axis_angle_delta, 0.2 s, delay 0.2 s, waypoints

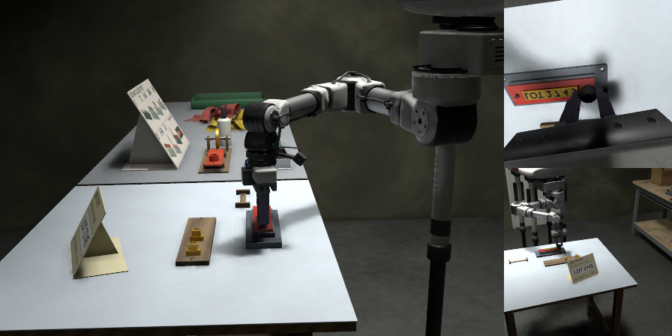R 571 -188 62, 0 0 -100, 21 98 0, 29. Base. Camera 1022 1054 506, -32 -92 -24, -94 33 -3

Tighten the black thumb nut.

position: 0.0 0.0 0.0; rotation: 0.00 0.00 -1.00 23.5; gripper: 0.0
base: 0.0 0.0 0.0
